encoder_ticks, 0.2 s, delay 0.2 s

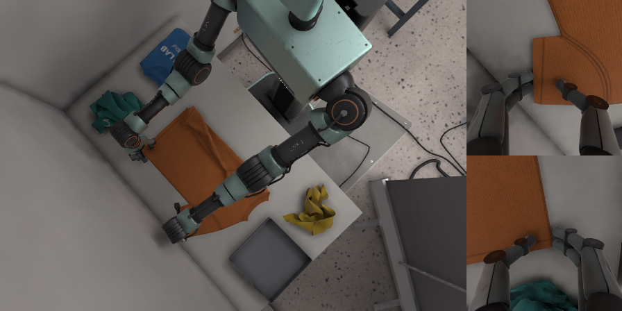R joints 38 -10 53 -1 -88 9, 625 -120 19, 5 13 -99, 100 -5 4, 26, tips 0 -22 145, 12 21 147, -12 21 147. L joints 53 -3 29 -2 -81 -25, 663 205 21, 1 1 -100, -89 45 0, 34, tips 0 26 145, 12 -25 146, -12 -25 147. Torso joints 755. Base. Camera 443 212 1322, -7 -8 -99, -79 61 0
2486,1933,2650,2036,1049,2147,26,0,-22,145,12,21,147,-12,21,147,2648,2018,2378,2028,1130,1768,34,0,26,145,12,-25,146,-12,-25,147,755,0,0,2048

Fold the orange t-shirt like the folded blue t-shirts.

2481,1932,2653,2034,1051,2147,15,0,-17,145,12,16,147,-12,15,147,2680,2020,2315,2030,1151,1767,25,0,22,145,12,-21,146,-12,-20,147,755,0,0,2048
